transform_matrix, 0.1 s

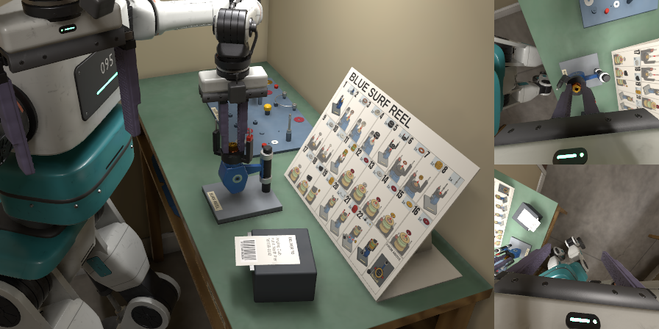R 243 -279 405, 0 0 -100, -63 -78 0, 128. L 336 144 153, 0 0 -100, 90 43 0, 22. Base. Camera 552 -786 757, -16 81 -56, 98 20 1
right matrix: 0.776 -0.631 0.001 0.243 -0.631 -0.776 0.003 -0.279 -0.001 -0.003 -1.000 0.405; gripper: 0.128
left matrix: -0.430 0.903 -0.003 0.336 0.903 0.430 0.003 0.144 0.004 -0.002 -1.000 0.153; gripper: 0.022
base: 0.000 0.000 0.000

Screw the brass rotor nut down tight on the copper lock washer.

right matrix: 0.776 -0.631 0.001 0.243 -0.631 -0.776 0.002 -0.278 0.000 -0.003 -1.000 0.405
left matrix: -0.430 0.903 -0.003 0.336 0.903 0.430 0.004 0.144 0.005 -0.001 -1.000 0.153; gripper: 0.037
